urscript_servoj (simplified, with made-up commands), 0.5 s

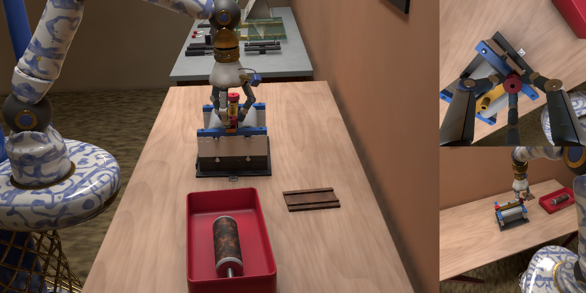R joints -38 25 -15 90 7 66 164, 492 214 150, 0 0 -100, -80 -60 0, 32, tips 0 -24 146, 20 12 146, -20 13 146. Torso joints 467. Base. Camera 934 -811 627, -38 81 -44, 92 39 -6
servoj([-0.6562, 0.4301, -0.2616, 1.5693, 0.1151, 1.1537, 2.8685])
rq_move(198)
set_thumb([0.000, -0.024, 0.146])
set_index([0.020, 0.012, 0.146])
set_middle([-0.020, 0.013, 0.146])
set_torso([0.467])
set_base([0.000, 0.000, 0.0000])

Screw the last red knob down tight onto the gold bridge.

servoj([-0.5093, 0.4198, -0.0648, 1.5681, 0.0290, 1.1504, 1.8832])
rq_move(178)
set_thumb([0.000, -0.030, 0.147])
set_index([0.026, 0.015, 0.146])
set_middle([-0.025, 0.015, 0.147])
